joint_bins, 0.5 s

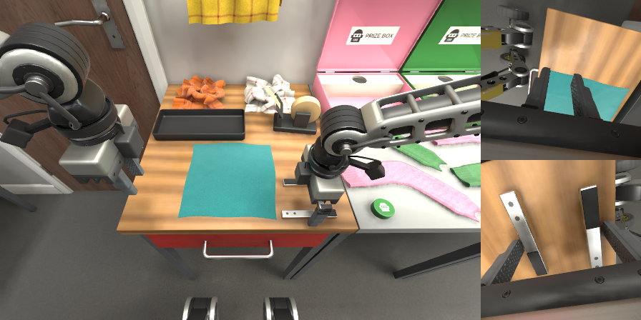R joints 97 41 -122 120 -100 63 170, 349 -155 812, 0 0 -100, -100 0 0, 110. L joints 110 56 -111 133 -84 79 164, 319 190 931, -1 0 -100, 100 0 -1, 30. Torso joints 382. Base. Head 0 52. Camera 115 0 1248, 62 0 -79, 0 -100 0

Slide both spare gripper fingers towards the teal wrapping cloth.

129 129 128 128 129 129 127 203 128 128 128 128 128 128 128 69 128 128 128 128 128 128
